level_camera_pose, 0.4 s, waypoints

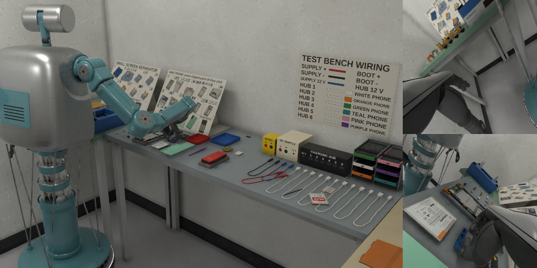R -156 737 1857, 0 100 0, -74 0 67, 8, tips 18 31 106, 18 64 108, 6 44 74. L -938 823 1930, 0 100 0, -44 0 -90, 96, tips 15 12 123, 21 -106 124, 4 -106 125. Base. Camera 1543, 0 36 93, 100 1 0
R461684714500600500426500567008t500500500i500500500m500500500 L266706733500600500456500410096t500500500i500500500m500500500 B500500500

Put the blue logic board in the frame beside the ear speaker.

R461685715500600500426500567008
